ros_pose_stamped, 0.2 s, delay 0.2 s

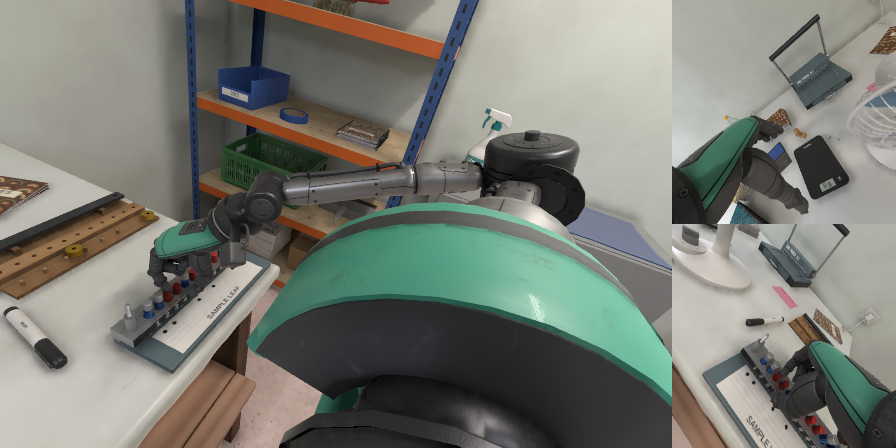R 398 -370 814, 7 2 -100, 94 34 7, 14, tips 15 26 124, 15 67 125, 6 44 74, -10 40 66, -21 39 60. L 514 243 1132, 0 0 -100, -100 0 0, 96, tips 15 12 123, 21 -106 124, 4 -106 125, -13 -107 122, -28 -104 102. Base. Head -72 30. Camera 128 -84 1224, 15 -82 -55, -93 -31 22
right_pose: {position: {x: 0.3981, y: -0.3705, z: 0.8138}, orientation: {x: 0.573, y: 0.819, z: 0.030, w: 0.022}}
right_gripper: {position: 0.0140}
right_thumb: {thumb_x: 0.0153, thumb_y: 0.0264, thumb_z: 0.1244}
right_index: {index_x: 0.0148, index_y: 0.0670, index_z: 0.1250}
right_middle: {middle_x: 0.0061, middle_y: 0.0437, middle_z: 0.0739}
right_ring: {ring_x: -0.0098, ring_y: 0.0404, ring_z: 0.0660}
right_little: {little_x: -0.0214, little_y: 0.0391, little_z: 0.0595}
left_pose: {position: {x: 0.5141, y: 0.2434, z: 1.1319}, orientation: {x: -0.707, y: 0.707, z: -0.002, w: 0.001}}
left_gripper: {position: 0.0960}
left_thumb: {thumb_x: 0.0151, thumb_y: 0.0120, thumb_z: 0.1231}
left_index: {index_x: 0.0211, index_y: -0.1057, index_z: 0.1242}
left_middle: {middle_x: 0.0040, middle_y: -0.1062, middle_z: 0.1253}
left_ring: {ring_x: -0.0125, ring_y: -0.1069, ring_z: 0.1215}
left_little: {little_x: -0.0281, little_y: -0.1044, little_z: 0.1022}
base: {forward: 0.0000, left: 0.0000, turn_left: 0.000}
head: {pan: -1.255, tilt: 0.524}

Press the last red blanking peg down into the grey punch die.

right_pose: {position: {x: 0.3956, y: -0.3734, z: 0.7994}, orientation: {x: 0.573, y: 0.819, z: 0.019, w: 0.012}}
right_gripper: {position: 0.0138}
right_thumb: {thumb_x: 0.0155, thumb_y: 0.0263, thumb_z: 0.1244}
right_index: {index_x: 0.0144, index_y: 0.0674, index_z: 0.1255}
right_middle: {middle_x: 0.0060, middle_y: 0.0438, middle_z: 0.0740}
right_ring: {ring_x: -0.0099, ring_y: 0.0405, ring_z: 0.0655}
right_little: {little_x: -0.0212, little_y: 0.0391, little_z: 0.0596}
left_pose: {position: {x: 0.5158, y: 0.2416, z: 1.1321}, orientation: {x: -0.707, y: 0.707, z: -0.001, w: 0.001}}
base: {forward: 0.0000, left: 0.0001, turn_left: 0.000}
head: {pan: -1.254, tilt: 0.524}
